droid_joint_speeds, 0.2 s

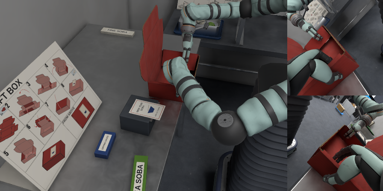R joints 46 46 -36 90 116 -89 -30, 485 -164 853, 0 0 -100, -2 100 0, 45, tips 13 11 105, 17 69 105, 4 69 106. L joints 55 42 -53 94 101 -73 -16, 476 71 840, 1 4 -100, -7 100 4, 3, tips 12 -29 104, 17 -43 105, 3 -45 105. Torso joints 245. Base. Camera 366 887 1556, 22 -71 -67, -96 -29 -1

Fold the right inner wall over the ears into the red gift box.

[0.00, 0.00, -0.02, 0.01, -0.04, 0.00, 0.03, 0.45, 0.000, 0.000, 0.000, 0.000, 0.000, 0.000, 0.000, 0.000, 0.000, 0.00, 0.00, 0.00, 0.00, 0.00, 0.00, 0.00, 1.00, 0.000, 0.000, 0.000, 0.000, 0.000, 0.000, 0.000, 0.000, 0.000, 0.000, 0.000, 0.000, 0.00]
